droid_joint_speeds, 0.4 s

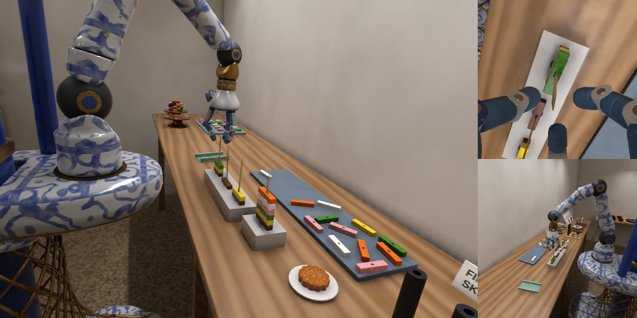R joints -16 15 2 116 0 50 26, 423 116 165, -3 0 -100, 99 -16 -3, 34, tips 0 -25 146, 21 12 146, -22 13 147. Torso joints 527. Base. Camera 168 -730 383, 34 89 -31, 94 -33 7

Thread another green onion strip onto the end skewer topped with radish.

[0.20, -0.04, -0.25, -0.36, 0.08, 0.37, 0.45, 0.76, 0.000, 0.000, 0.000, 0.000, 0.000, 0.000, 0.000, 0.000, 0.000, 0.000, 0.000, 0.000, 0.000]
